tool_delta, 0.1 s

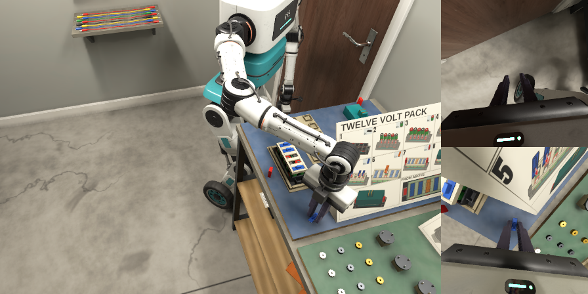R 278 778 435, 0 100 0, 66 0 -76, 17. L 389 1302 1386, 0 100 0, 4 0 -100, 30. Base. Camera 1672, 0 74 67, 100 0 0

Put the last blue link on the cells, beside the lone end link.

R500500500500500500483 B500500500
